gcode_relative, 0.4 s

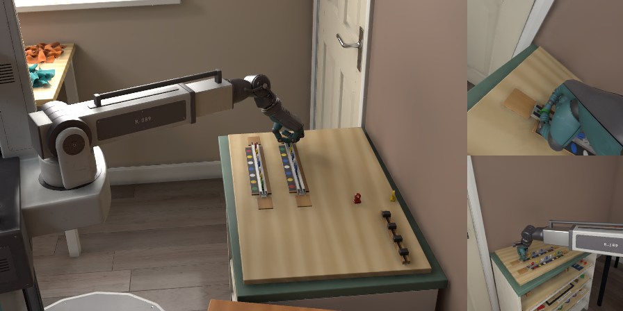R 715 132 808, -6 2 -100, 95 -31 -7, 0, tips 18 40 104, 20 53 103, 7 32 70, -8 29 63, -17 31 56. Base. Camera 72 -1527 1793, 23 84 -50, 96 -29 -3

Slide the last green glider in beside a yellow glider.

G91 G1 X-5.0 Y-19.8 Z0.1 A0.0 B0.0 C-1.1 S0.0
